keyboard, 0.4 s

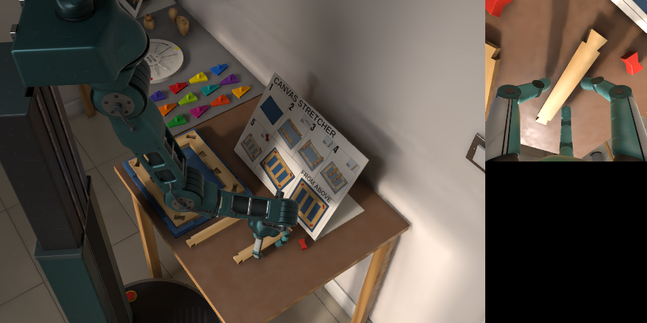R 69 1438 907, 0 100 -1, 57 -1 -82, 58, tips 0 -37 153, 32 18 152, -32 19 152. Base. Camera 1457, 0 76 64, 100 0 0

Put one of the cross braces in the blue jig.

> f5
